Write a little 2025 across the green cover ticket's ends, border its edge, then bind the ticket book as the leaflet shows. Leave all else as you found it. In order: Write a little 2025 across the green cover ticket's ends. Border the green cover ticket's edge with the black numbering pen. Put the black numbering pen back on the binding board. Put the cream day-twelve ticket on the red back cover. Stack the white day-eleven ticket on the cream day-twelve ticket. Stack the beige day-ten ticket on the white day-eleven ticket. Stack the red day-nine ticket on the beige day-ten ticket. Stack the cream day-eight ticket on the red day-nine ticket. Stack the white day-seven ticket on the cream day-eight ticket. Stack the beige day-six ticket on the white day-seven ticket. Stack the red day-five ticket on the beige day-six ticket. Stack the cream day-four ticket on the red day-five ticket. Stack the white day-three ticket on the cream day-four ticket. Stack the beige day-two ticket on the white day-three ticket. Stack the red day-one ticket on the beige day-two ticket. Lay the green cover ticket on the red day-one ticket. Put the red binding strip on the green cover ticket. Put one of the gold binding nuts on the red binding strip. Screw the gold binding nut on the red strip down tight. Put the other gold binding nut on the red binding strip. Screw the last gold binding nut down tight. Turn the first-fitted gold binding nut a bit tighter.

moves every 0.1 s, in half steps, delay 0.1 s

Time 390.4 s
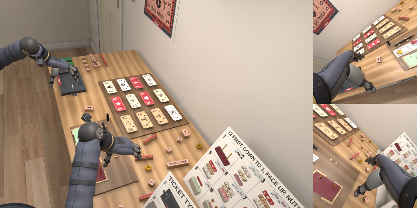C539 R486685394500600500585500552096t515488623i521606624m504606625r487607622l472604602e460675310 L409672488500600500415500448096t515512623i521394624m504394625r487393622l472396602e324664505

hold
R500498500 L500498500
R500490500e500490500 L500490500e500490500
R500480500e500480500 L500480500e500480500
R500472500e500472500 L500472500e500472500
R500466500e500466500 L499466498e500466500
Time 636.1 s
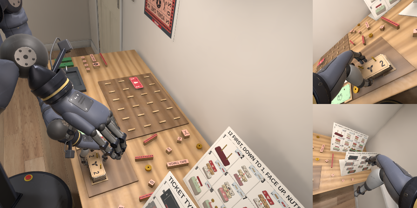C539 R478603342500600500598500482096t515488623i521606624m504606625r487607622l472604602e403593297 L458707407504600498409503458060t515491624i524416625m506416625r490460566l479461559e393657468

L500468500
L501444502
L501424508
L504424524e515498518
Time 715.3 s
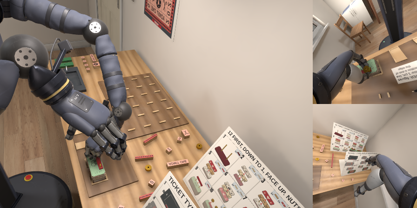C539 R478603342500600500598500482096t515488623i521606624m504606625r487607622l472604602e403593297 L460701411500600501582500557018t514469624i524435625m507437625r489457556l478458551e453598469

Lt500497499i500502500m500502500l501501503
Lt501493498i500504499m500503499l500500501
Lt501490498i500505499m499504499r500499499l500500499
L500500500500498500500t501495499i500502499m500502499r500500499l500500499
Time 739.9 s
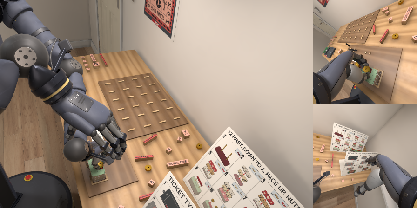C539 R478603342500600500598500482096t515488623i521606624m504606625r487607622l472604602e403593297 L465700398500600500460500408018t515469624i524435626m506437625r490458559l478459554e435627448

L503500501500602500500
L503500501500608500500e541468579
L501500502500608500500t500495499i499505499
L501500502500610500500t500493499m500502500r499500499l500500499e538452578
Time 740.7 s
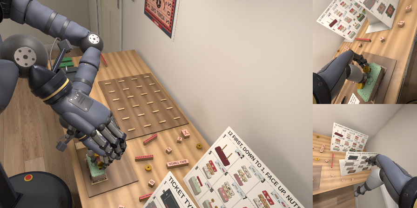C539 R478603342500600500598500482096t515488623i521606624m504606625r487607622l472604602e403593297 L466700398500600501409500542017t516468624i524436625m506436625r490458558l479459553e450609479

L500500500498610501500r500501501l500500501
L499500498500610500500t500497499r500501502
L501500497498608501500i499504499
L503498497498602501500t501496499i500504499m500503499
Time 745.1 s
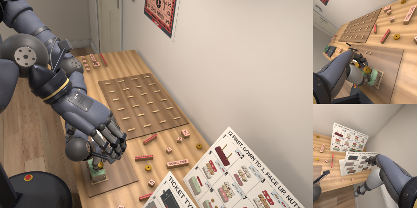C539 R478603342500600500598500482096t515488623i521606624m504606625r487607622l472604602e403593297 L466700398500600500474500403028t515476624i524432625m506432625r490459566l479461560e434626444

Lt500497500i500504500m500504500
hold
Lt500500501i500502500
Lt501494499i500502499m500502499l500500499
Lt502486497i499506498m499505498r500500497l500500497
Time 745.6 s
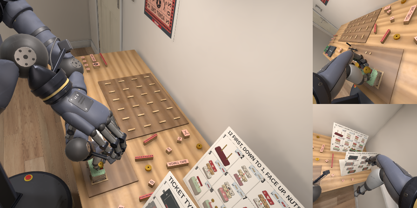C539 R478603342500600500598500482096t515488623i521606624m504606625r487607622l472604602e403593297 L466700398500600500474500403022t515474624i524437625m507437625r490459566l479461560e434626444

Lt502485496m499505498l501500497
Lt501485496i499508498m500506498r500500497
L500500500500516500500t501487497r500500497l501499498
L500500500500540500500t501490497m500504499l501499498
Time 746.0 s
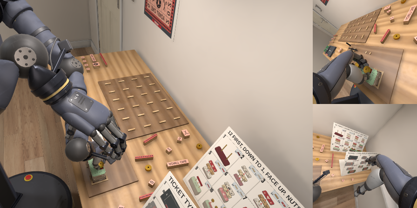C539 R478603342500600500598500482096t515488623i521606624m504606625r487607622l472604602e403593297 L466700398500600500473500404017t515470624i524438625m506439624r490460563l479461557e434626445

L501500502499564498500t501491498i499507498r500500497l500500498
L501500502499586498500t501493498i499505499m500503499r500499497l500500498
L502500499500596500500t500494499i499504499m500501500l500500498
L502500499500598500500t500495499r500499498l500499498
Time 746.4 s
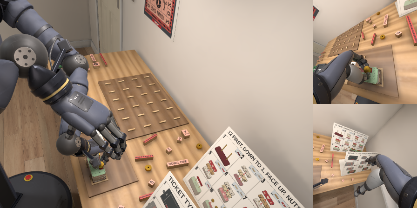C539 R478603342500600500598500482096t515488623i521606624m504606625r487607622l472604602e403593297 L466700398501600500427500431017t515471624i524438625m506440624r490459559l479460554e440624458

L500500500498598501500t500497499i499503499m500500501r500499498
L500500500501600502500t500497499r500499499e532460571
L499500498501600502500t500498499i500503499r500500501l500500501
L499500498498598501500i500504499m500500499r500500502e526448561
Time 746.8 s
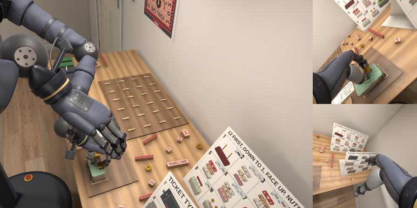C539 R478603342500600500598500482096t515488623i521606624m504606625r487607622l472604602e403593297 L466700398500600501400500500018t515471624i523437625m506439625r490458557l478459552e446616473

L498500501498598501500m500501499
L498500501498598501500t500495499i499505499m500502499e524442536
L500500500498598501500t500492498i499507498m500503498r500499499l501500499
L500502500501600502500t500491498i499508498m500504498r500499498l500499498
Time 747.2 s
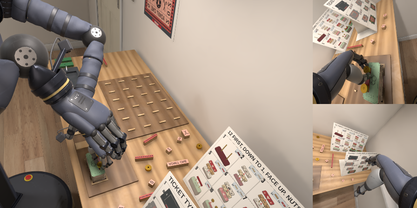C539 R478603342500600500598500482096t515488623i521606624m504606625r487607622l472604602e403593297 L466701398500600500427500568018t515471624i524437626m506439625r490458559l478459553e451604481

L499502498501600502500
L499500498498598501500t501493499r499499498
L501498497498598501500i499507498e507446413
L499498496500598500500i499506498e497488433
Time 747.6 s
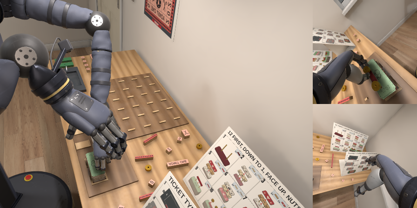C539 R478603342500600500598500482096t515488623i521606624m504606625r487607622l472604602e403593297 L466701398501600499493501600017t514471624i524438625m506439624r490457557l478458552e455589467

L497498499501598502500t501493499i499504499m500501500r500500499e491524457
L498500501501598502500t501494499e487552462
L498500501501588502500t501496499i499503499m500499500r500501500e480562469
L498500501503572501500t500497499i500503499r500501502l501501501e478558469
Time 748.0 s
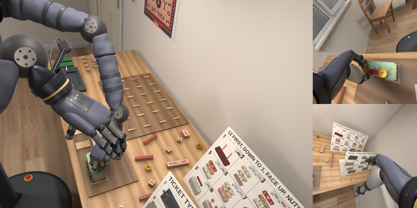C539 R478603342500600500598500482096t515488623i521606624m504606625r487607622l472604602e403593297 L466700398500600499562500578017t515471624i524438626m506440624r490457556l478458551e452598458

L499500503503546501500t500499499i500502499m500499500r500501503l501501502
L499500503500520500500r500501503l501501503
L499500503500504500500t500498500i499504499m500501500
Lt500495500i499505499m500502500
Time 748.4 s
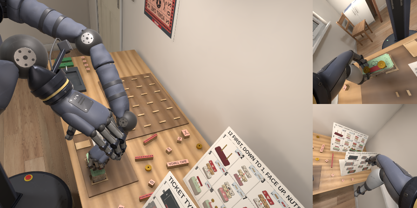C539 R478603342500600500598500482096t515488623i521606624m504606625r487607622l472604602e403593297 L466701398500600500582500557019t515472624i524437625m506438624r490458559l479460554e450602455

Lt501493498i499506498m500503499r500500499l500500499
L500500500500498500500t501497499i500502499m500501499r500500499l500500499
L500500500500494500500t500501500i500499500m500499500r500500499l500500499e500506513
L500500500500476500500t500502500i500497500m500498500r500500501l500500501
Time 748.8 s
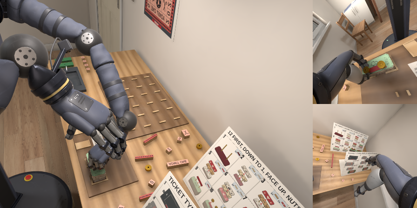C539 R478603342500600500598500482096t515488623i521606624m504606625r487607622l472604602e403593297 L466701398500600500581500558018t515472624i524438625m506439624r490459559l478460553e450602456

L500500500500452500500t500503500i500496500m500496500r500500501
L500500500500428500500t500504500i500495500m500495500
L501498502500406500500
L500498500497394499500i500496500m500496500r500500501l501500501
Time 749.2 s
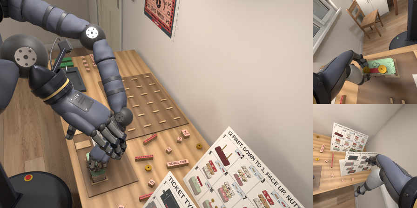C539 R478603342500600500598500482096t515488623i521606624m504606625r487607622l472604602e403593297 L466701398500600501550499587027t514475624i524433625m506434624r490459560l478460554e454597468

L499498498497390499500t501500500i500498500m500497501r500500502l500500502
L497498499498390501500r500500503
L500498500498392501500l500500502e504472482
L503500501499392498500m500499500r500500502e497518499
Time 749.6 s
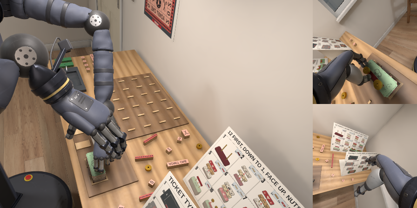C539 R478603342500600500598500482096t515488623i521606624m504606625r487607622l472604602e403593297 L466700397499600499470501595030t515476624i524431625m506431625r490459562l478460556e455589469

L501502502502390499500r500500502l501500502e488564526
L498502505503390501500e477596530
L498502505503392501500e466610512
L499502503502392499500r500501501l500501501e457608488
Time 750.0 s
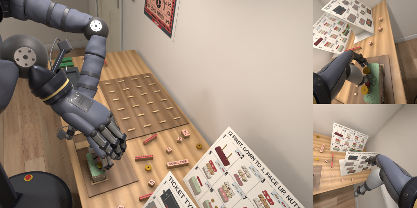C539 R478603342500600500598500482096t515488623i521606624m504606625r487607622l472604602e403593297 L466700398500600499409500543031t515476624i524431625m506430625r490459564l479460558e451606473

L497502499502390499500
L497502497503390501500r500501501
L499502496500392500500e462548422
L499502498500392500500
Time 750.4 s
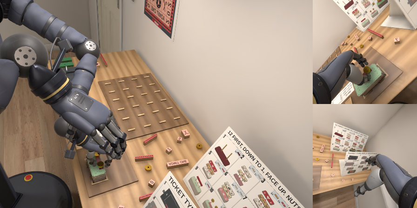C539 R478603342500600500598500482096t515488623i521606624m504606625r487607622l472604602e403593297 L466701398500600499407499462031t515476624i524431625m506430625r490460566l478461559e442622462

L499500498500390500500
L497500499503402501500
L497502499503420501500
L497502499500448500500
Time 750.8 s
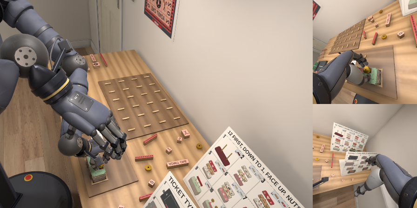C539 R478603342500600500598500482096t515488623i521606624m504606625r487607622l472604602e403593297 L466700398500600500459500409031t515476624i524431625m506430625r490460566l478461559e434627446

hold
hold
L501500502500500500500
hold
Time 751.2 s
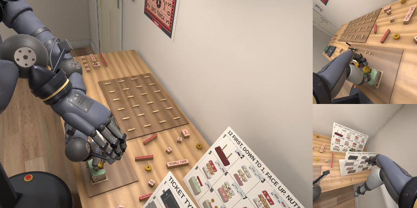C539 R478603342500600500598500482096t515488623i521606624m504606625r487607622l472604602e403593297 L466701398500600500474500403031t515476624i524431625m506430625r490460566l478461559e433627444

Lt500496500i500504500m500505500
hold
Lt500496500i500505500m500505500
Lt500496500i500504500m500504500
